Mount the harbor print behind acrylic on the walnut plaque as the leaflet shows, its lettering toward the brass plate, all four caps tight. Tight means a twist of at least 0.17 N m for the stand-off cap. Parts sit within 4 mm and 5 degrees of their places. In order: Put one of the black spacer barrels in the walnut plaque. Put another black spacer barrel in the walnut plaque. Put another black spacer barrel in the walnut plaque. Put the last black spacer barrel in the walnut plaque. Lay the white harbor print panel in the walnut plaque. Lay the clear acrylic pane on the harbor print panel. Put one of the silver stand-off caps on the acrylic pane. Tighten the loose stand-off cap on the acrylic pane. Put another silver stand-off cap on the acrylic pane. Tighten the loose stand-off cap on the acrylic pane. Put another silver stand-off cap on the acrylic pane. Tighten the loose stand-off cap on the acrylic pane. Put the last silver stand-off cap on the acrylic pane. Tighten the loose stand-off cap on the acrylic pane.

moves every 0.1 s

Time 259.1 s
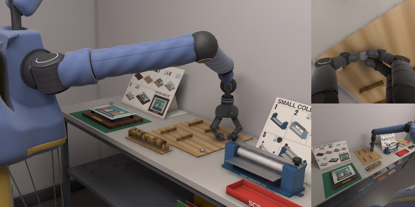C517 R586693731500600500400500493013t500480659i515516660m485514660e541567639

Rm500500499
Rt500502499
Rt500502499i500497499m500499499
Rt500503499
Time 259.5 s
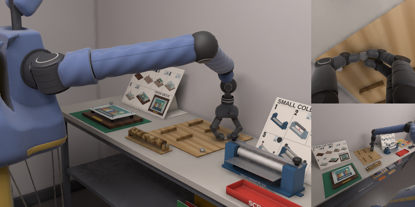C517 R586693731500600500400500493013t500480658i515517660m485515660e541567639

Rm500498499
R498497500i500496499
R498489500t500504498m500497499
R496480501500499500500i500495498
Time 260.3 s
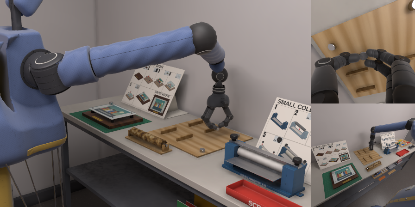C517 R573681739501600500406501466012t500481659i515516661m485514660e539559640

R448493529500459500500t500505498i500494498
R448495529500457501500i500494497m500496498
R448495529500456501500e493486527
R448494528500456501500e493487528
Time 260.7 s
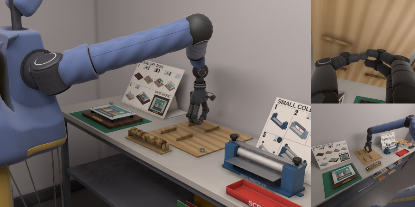C517 R552680751501600500445500417012t500481659i515516661m485514660e536552649

R447494529500456501500m500497499e497500524
R447494529500457501500
R448496528500457501500
R448494530501456500500
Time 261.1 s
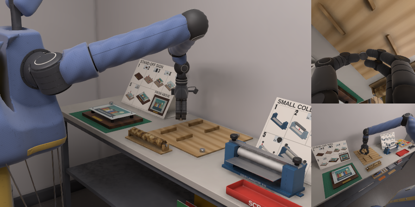C517 R530678763500600500506500400012t500481659i515516661m485514660e533549661

R448495529500456500500
R448495529500456501500e485487537
R448495529500457501500e483486537
R448494528500457501500e481486538
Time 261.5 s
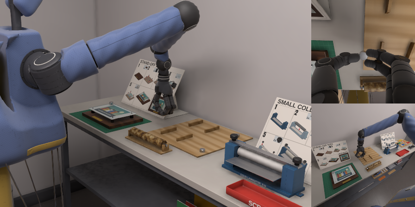C517 R510677774500600500559500420012t500480659i515516661m485514660e526543677

R449494528500457501500e480488538
R449495529501456501500e478488538
R448495529501456501500
R448495529501456500500
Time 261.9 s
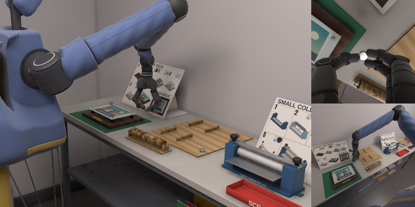C517 R486675788500600500598500479012t500481659i515516661m485514660e516536694

R451495528500457500500
R453496527500457500500
R460499522500463501500
R468504517500470501500e479497525
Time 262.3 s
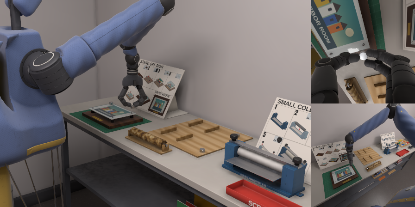C517 R468675798500600499593500537012t500480659i515516661m485514660e504531709

R482509510501483501500e488502517
R491510504501493500500e497507509
R497506500e502507503
R498502500t500504498i500495498m500499500
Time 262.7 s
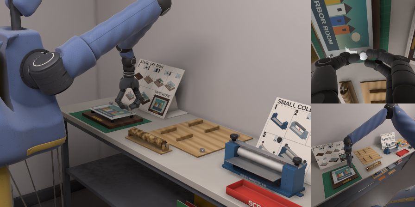C517 R465678800500600500588500547012t500480659i515516661m485514660e500532714

hold
hold
Ri500495497m500498499
R499499500
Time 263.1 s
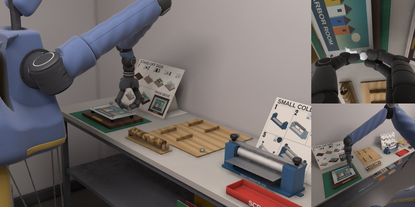C517 R465678800500600500588500547012t500481659i515516661m485514660e500532714

hold
hold
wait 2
R502499502
R505499504
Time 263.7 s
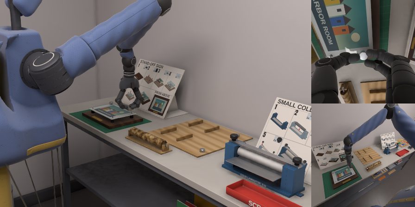C517 R465678800500600500588500547012t500481659i515516661m485514660e500532714

R506500505
R505500504
R502499502500500500500
hold
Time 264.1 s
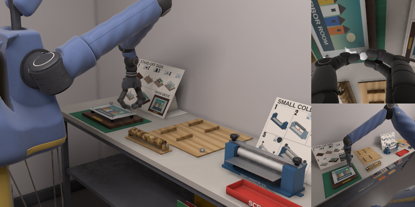C517 R468679802500600500588500547012t500481659i515516661m485514660e500533714

hold
R499499500
hold
hold
R499499500
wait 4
R499499500
hold
hold
R498500500
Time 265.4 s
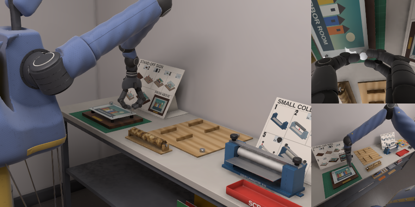C517 R468679802500600500588500547012t500481659i515516661m485514660e500533714

R498502500
R498503500
R498503500
R498503500
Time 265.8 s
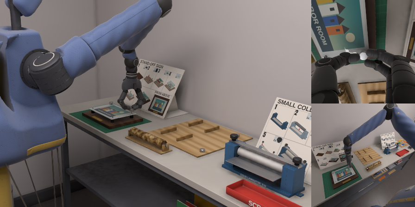C517 R468680802500600500588500547012t500481659i515516661m485514660e501534715

R499503500
R499502500
R499502500
R499504500
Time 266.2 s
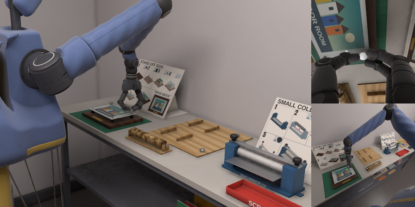C517 R468681802500600500588500547012t500480659i515516661m485514660e501534715

R499504500t500505497i500495497
R499499500i500494497
hold
hold
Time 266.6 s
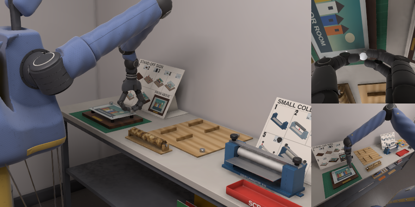C517 R468682802500600500588500547012t500480659i515516660m485514660e501535715

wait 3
Rt500506497m500498499
R499500500500503500500t500507497i500493497m500497499
R499500500500521500500
R498500500500540500500
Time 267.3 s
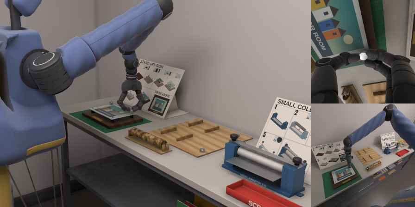C517 R468682802500600500596500528012t500480659i515516660m485514660e502536715

R498500500500548500500m500497498
R498500500500550500500
R498500500500551499500e511521499
R498500501499552499500
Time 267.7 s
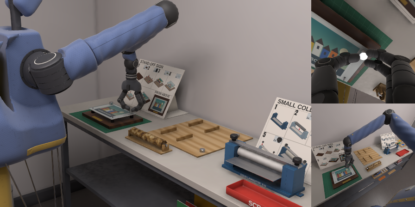C517 R468682802500600500590500457012t500481659i515516660m485514660e508544713

R498500501500551500500
R498500500500551500500e510520498
R499500500500551500500
R498500501500550500500
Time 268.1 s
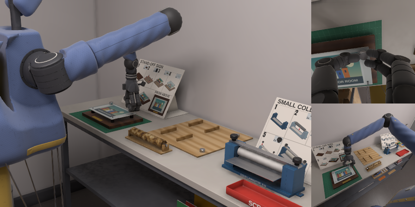C517 R468682802500600501536501407012t500481659i515516660m485514660e512552712

R498500500500550500500
R498500500499551500500e506518500
R498500501499551500500
R498500501500551500500
